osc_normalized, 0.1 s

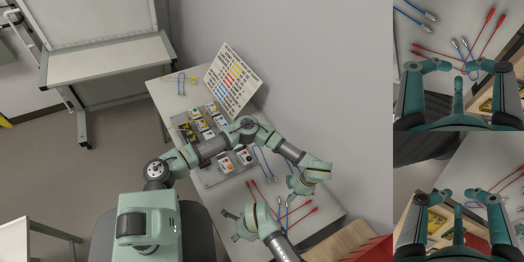R 336 35 182, 0 0 -100, 87 49 0, 28, tips 0 -23 147, 19 11 146, -19 11 146. L 589 171 143, 0 0 -100, 95 -30 0, 28, tips 0 22 133, 19 -11 132, -19 -11 132. Base. Camera 144 -91 1044, 6 57 -82, 100 -10 0

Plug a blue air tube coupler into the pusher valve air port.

[0.003, -0.009, 0.000, 0.000, 0.000, 0.000, 0.60, 0.000, 0.000, 0.000, 0.000, 0.000, 0.000, 0.000, 0.000, 0.000, 0.002, -0.009, 0.000, 0.000, 0.000, 0.000, 0.59, 0.000, 0.000, 0.000, 0.000, 0.000, 0.000, 0.000, 0.000, 0.000, 0.000, 0.000, 0.000]
